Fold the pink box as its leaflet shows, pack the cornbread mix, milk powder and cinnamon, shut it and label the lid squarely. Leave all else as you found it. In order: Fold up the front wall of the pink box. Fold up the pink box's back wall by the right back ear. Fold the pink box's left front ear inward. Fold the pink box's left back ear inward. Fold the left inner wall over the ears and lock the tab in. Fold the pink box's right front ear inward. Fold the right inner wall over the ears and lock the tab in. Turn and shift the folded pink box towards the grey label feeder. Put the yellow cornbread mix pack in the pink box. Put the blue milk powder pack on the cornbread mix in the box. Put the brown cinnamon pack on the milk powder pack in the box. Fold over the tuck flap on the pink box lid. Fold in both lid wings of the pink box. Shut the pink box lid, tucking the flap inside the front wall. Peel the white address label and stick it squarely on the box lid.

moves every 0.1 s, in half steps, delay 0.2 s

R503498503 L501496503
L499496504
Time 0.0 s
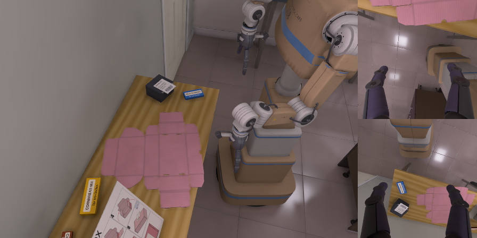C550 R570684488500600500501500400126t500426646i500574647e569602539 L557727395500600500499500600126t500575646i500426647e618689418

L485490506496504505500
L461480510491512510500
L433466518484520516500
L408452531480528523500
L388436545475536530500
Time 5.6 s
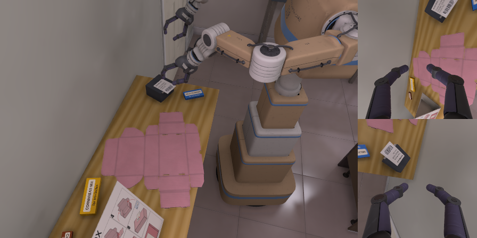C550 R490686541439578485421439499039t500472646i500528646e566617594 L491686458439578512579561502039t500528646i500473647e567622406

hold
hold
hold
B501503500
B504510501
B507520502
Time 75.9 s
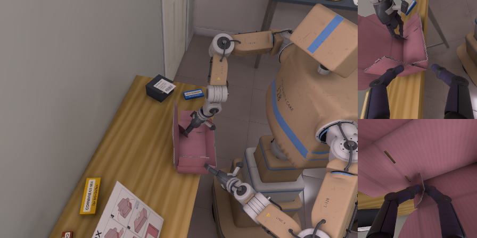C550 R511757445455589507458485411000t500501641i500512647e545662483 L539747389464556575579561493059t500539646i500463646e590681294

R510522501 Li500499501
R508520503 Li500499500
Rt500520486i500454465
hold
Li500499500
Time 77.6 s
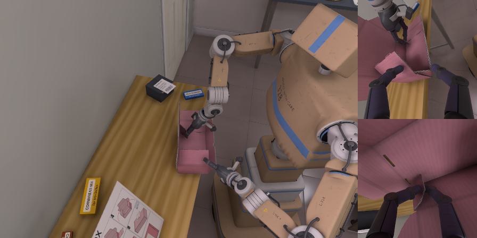C550 R511758444454588506458484411000t500502639i500512647e545664483 L537747395461553575576564495061t500539646i500462646e586685297

L469504511499500497500
L467504510497500497500
L475504506
L487502506499500497500t500499500i500501501
L494502504
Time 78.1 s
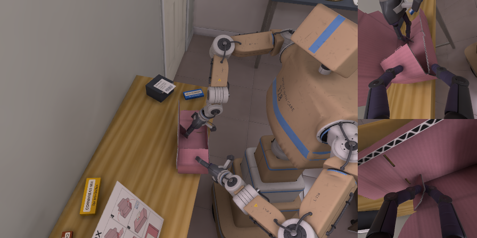C550 R511758444454588506458484411000t500502639i500512647e545664483 L529748397462554575578563494061t500539646i500461646e581684301

L497502503
hold
L497508509496502492500i500502500
R508524503 L497516516489510477500
L494522519480512464500t500499500
R506522502 L489520513468510456500
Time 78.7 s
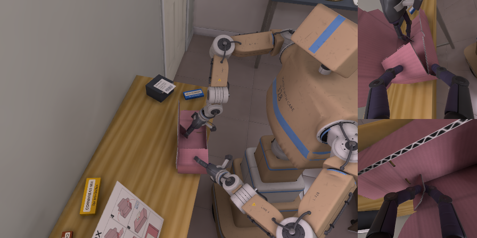C550 R511758444454588506458484411000t500502639i500512647e545664483 L529749398466557575580559492061t500539646i500461647e577682304

L489514507461506458500i500503500
L490508505459506465500
L491508501461506472500
L492508499459508476500
L500504500459514484500e461454599
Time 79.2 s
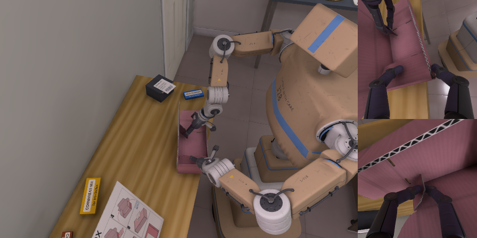C550 R511758444454589506458484411000t500502639i500512647e545664483 L527753400495583556593524472061t500539646i500462647e560672323

L509498499458524499500
L514496496460530512500
L515498494464534520500i500503500
L511500493469536523500
L504502493473536529500
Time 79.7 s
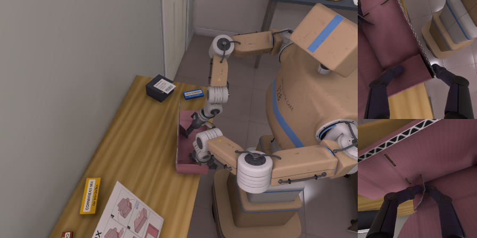C550 R511758444454589506458484411000t500502639i500512647e545664482 L528755398504597522586508449061t500539646i500461647e553661344

L496504494479532531500
L487504496484528528500
L476502496487524525500i500503500e499490521
L467500498490522524500e500488519
L465500499491520522500i500502500e500494519
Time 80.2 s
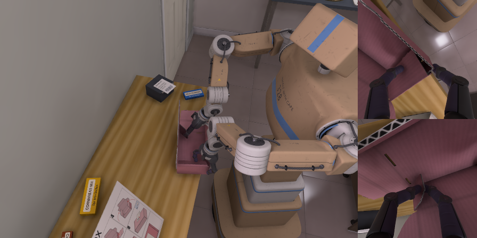C550 R511758444454589506458484411000t500502639i500512647e545664482 L527756396481598505563516424059t500538646i500463647e553657351

L465500499491520522500i500501500e499500515
L463500496489518522500e500504513
L463502496490518524500t500501500
L465502497491520522500i500499500
L463500496491520522500e497518495
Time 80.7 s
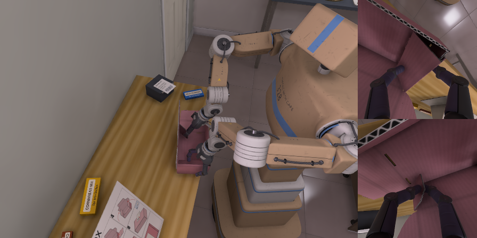C550 R511758444454588506458484411000t500502639i500512647e545664483 L516756395462592501543519412058t500538646i500464647e553657355

L472500497492514518500e498522493
L486500497
hold
hold
Li500500501
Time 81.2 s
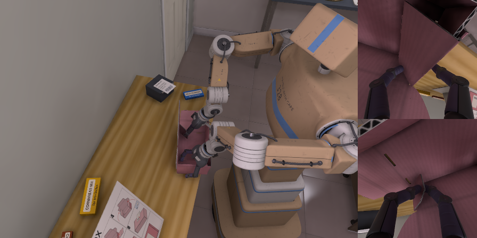C550 R511758444454589506458484411000t500502639i500512647e545664482 L509756395449586501529519406060t500539646i500462646e553659354

R508520503 L499500502497502501500t500495500
R508516503 L499500504497506501500
R506510502 L499500504495510503500t500495500
R506506502 L499500504495510503500t500495500
R506506502 L501500504494510504500t500495500e497512497
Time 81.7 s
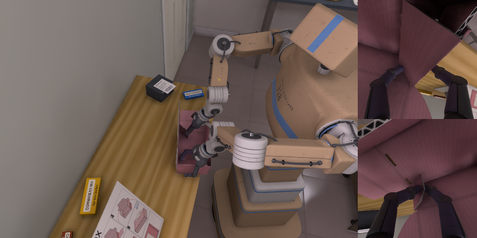C550 R511758444454589506458485411000t500501640i500512647e545664483 L508757395448585502525517405055t500534646i500462647e552659354

R506506502 L501500504494510504500t500495500
L501500504495510503500t500495500e501512496
L501498504495510503500t500495500
L499500504494510504500t500495500
L499500504494510504500t500495500
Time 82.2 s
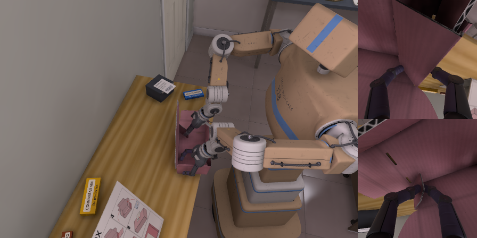C550 R511757445455589507458485411000t500501640i500512647e545663483 L507757396445584503515514402048t500527646i500462647e552661353

L499500504495510503500t500495500
L499500504495510503500t500495500
L499500504494510504500t500499500i500502500e499510497
L500498506494510504500t500488495i500521495e500516494
L500500506495510503500t500475488i500539486
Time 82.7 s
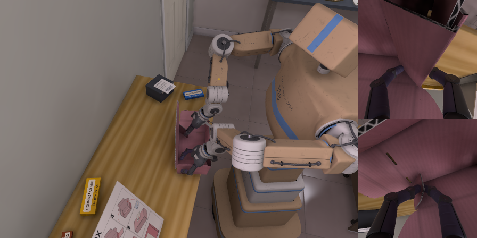C550 R511757445455589507458485411000t500501640i500512647e545663483 L507757397443582504505509401043t500522647i500462647e552662354

L498500506495510503500t500466481i500549477
L499500504494508504500t500467482i500544480
L501504503492504506500t500466482i500545479
L502508501492502506500
L501512496490502505500e502522513
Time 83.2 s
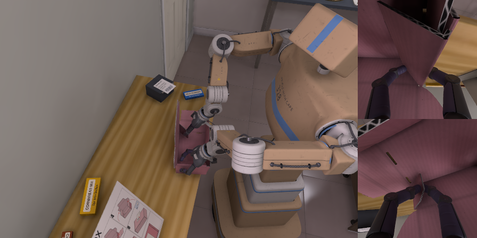C550 R511757445455589507458485411000t500501640i500512647e545663483 L506757397440580505498504400034t500520645i500469646e552663354

L502516494487500506500e499528515
L503520492485500506500i500547478e501532517
L501522492485500501500e500526519
L501524490
L502522488
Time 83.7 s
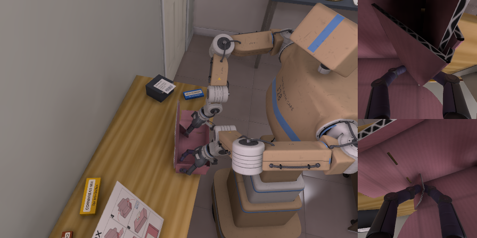C550 R512757445455589507458485411000t500501640i500512647e545663483 L506758397435576502498501400034t500519645i500468645e552667354

L500522487491500497500
L500520487493500496500
L501518485497500497500
L500516487501500498500
L500514487503498499500
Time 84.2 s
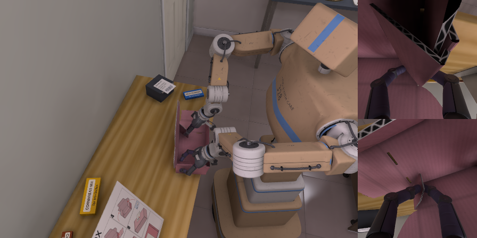C550 R511757445455589507458485411000t500501640i500512647e545663483 L506758396435576506497505400034t500517645i500467645e553667350

L501510490503498499500t500471484
L501508490505498497500
L501506492503498497500
hold
Li500550476
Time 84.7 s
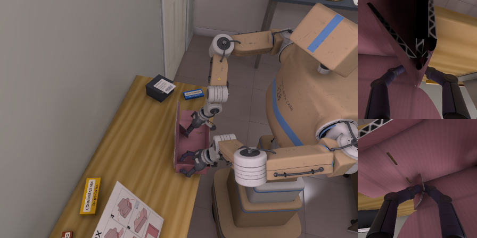C550 R511757445455589507458485411000t500501640i500512647e545663483 L506758395436576512497513401032t500514643i500465646e553666344

L501506496497498501500
Rt500521486i500454467
hold
L501504496498498499500
L501502496501498498500t500474486
L501498496503498499500e502512482
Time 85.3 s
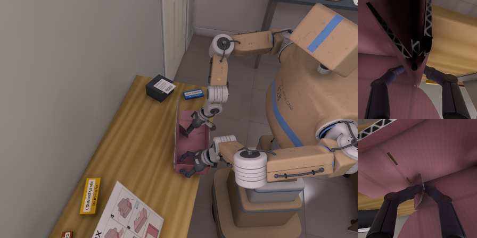C550 R511757445455589507458485411000t500501640i500512647e545663483 L506758395435575512497514401032t500514643i500465646e553667344

L501496496504498499500e504514476
L501494496504498499500e504508482
hold
hold
hold
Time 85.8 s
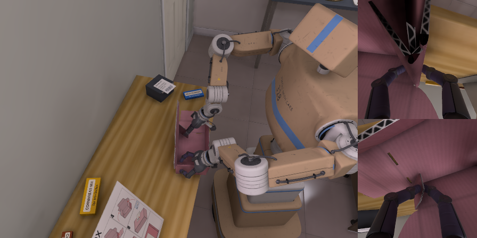C550 R511757445455589507458485411000t500501640i500512647e545663483 L506758395436576515497517402030t500514643i500467646e554668339

hold
hold
L501496498
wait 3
L502502501494498504500
L504504501487498506500
L506508502483498507500
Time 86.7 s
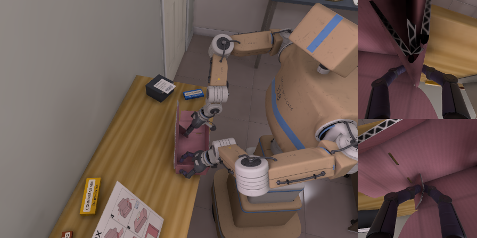C550 R511757445455589507458485411000t500501640i500512647e545663483 L505757394436575515497517401030t500514644i500467646e554669340

L504512501483500507500
L504516501481500506500t500473484i500547478
L504520501479500506500
L504524499478500503500
L504528499476500503500
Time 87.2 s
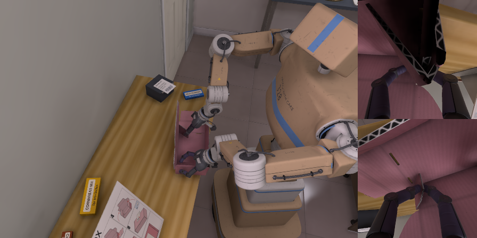C550 R512757445455589507458485410000t500501640i500512647e545663483 L505757395429571506498507400031t500516645i500469645e553671347

L505528497479500499500
hold
L504528495485502495500t500469483i500544481
hold
hold
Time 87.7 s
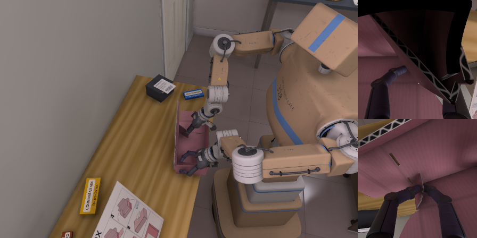C550 R512757445455589507458485410000t500501640i500512647e545663483 L505757396426568502499501400031t500518645i500470644e553673351

Lt500486501i500520503
Li500522503
hold
Lt500486498i500524499
R500500500500500500500 L498500499500500500500t500486498i500523499
Li500522499
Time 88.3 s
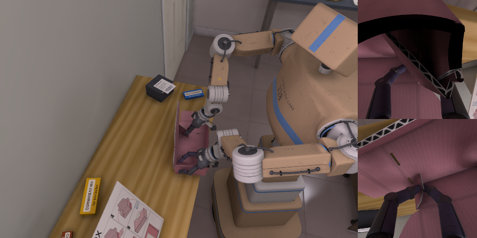C550 R512757445455589507458485410000t500501640i500512647e545663483 L506757395426567501498499400034t500519650i500468650e553673351

Lt500485498i500521499
hold
hold
R506504500
Lt500476491i500532490
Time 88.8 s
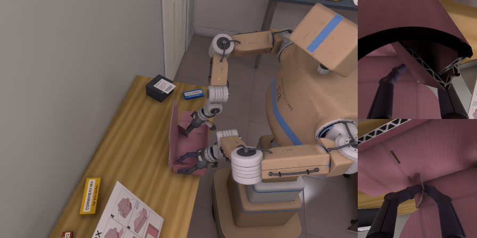C550 R511757445453588507458485410000t500501641i500512647e545663483 L505756395426567502498501400033t500518653i500469653e553673350

L504510501499500497500t500463482i500551477
R507506498 L502512501499502497500t500453471i500565460
R509508499t500522485i500455467 L502514501497504497500t500450467i500568454
R509510499 L502516501497504497500
L502518501497504497500
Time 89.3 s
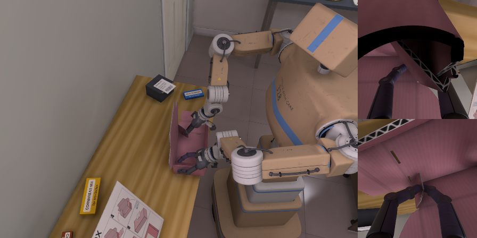C550 R511757445453588507458485410000t500500641i500512647e545663483 L505757395426567503496501400030t500516652i500470652e553672349

L500520500495504496500
hold
L502520501
hold
hold
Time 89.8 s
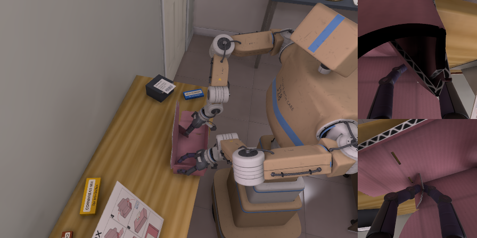C550 R511757445453588507458485410000t500501641i500512647e545663483 L504757395426567506494502400030t500516651i500470652e553671348

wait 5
L501520503t500473488i500541485
L503520503t500501500i500501500
L503520505t500502500i500498500
Lt500504499i500496499
L505518504t500508497i500495498
Lt500508495i500497497
L506510502t500505495i500504496
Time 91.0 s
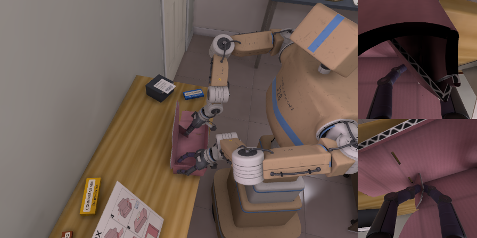C550 R511757445453588507458485410000t500501641i500512647e545663483 L504758396426567505494501400037t500521651i500468651e553672349

L506506502t500498497i500508496
L506504502t500495499i500510496
Li500510497
Lt500497499
Lt500484494i500526492
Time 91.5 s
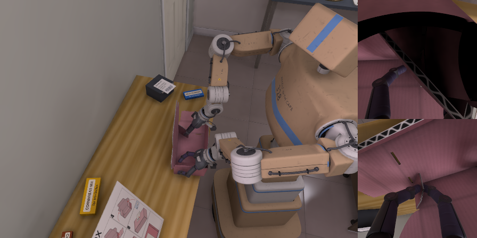C550 R511757445453588506458485410000t500501641i500512647e545663482 L504759396427568504494500400040t500525646i500469646e553673350

Lt500472487i500542482
R506510502 L505500497t500468484i500548476
R506516502 L504496495
R506520502 L503494492i500549475
R506520502 L503492492t500471486
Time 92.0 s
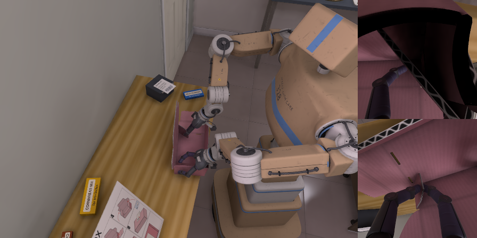C550 R511758445453588506458484410000t500501641i500512647e545664482 L505759396427568504494499400036t500522644i500469646e553673350

Rt500520487i500454466 L501492492
L499492491
L499492491497500501500
L499492491t500474487
L499496491
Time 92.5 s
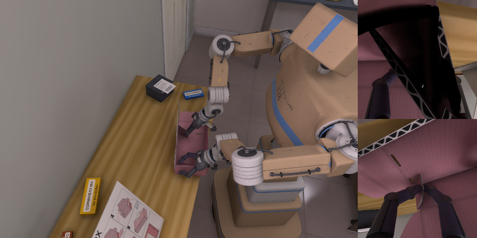C550 R511758444453588506459484410000t500501640i500512647e545664483 L505758395427568505493500400035t500520644i500468647e553672348

L499498491
L501500492
L501500492
L501500492
L501500492
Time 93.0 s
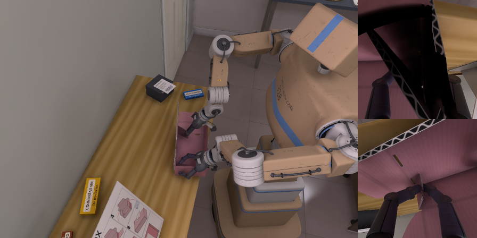C550 R511758444453588506459484410000t500501640i500512647e545664483 L505759394427568505493500400035t500519644i500468647e553672347

hold
hold
hold
L500496494497498508500t500480492i500544480
L503494492497498514500t500486495i500536486
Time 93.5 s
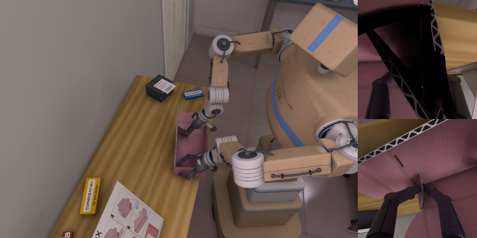C550 R511758444453588506459484410000t500501640i500512647e545664483 L505759393427568505493500400035t500519644i500468647e553672347

L502492494497496516500t500493498i500527491
L503492497497496516500t500496499i500521494e499512515
L501494496497496514500t500498500i500517496
L499494496497498514500t500499500i500514497
L497494497498498512500t500499500i500512497
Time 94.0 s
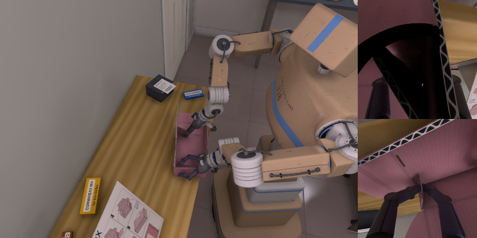C550 R511758444453588505459484410000t500501640i500512647e545664483 L505758392419559503496500400037t500521645i500468647e554675349

L495494496499500510500t500500499i500511498
L494496498499500508500t500499500
L492496499499500508500
Li500508498
Li500507499
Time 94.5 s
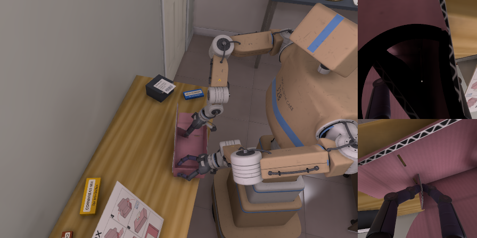C550 R511758444453588506459484410000t500501641i500512647e545664483 L503758392414552503496499400035t500522645i500470646e554676351

hold
Li500506499
hold
L498498499
L496498499t500500499
L494498498502500501500
L494500500
L494500500t500499500i500506499
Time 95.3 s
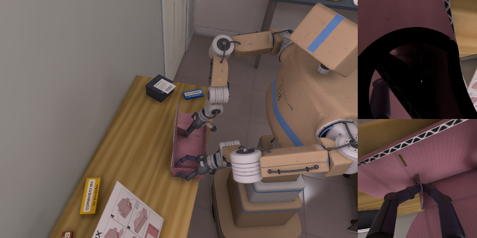C550 R511758444453588506459484410000t500501641i500512647e545664483 L502758392414551503496500400036t500522645i500470646e553675352

hold
L496498499
hold
hold
hold
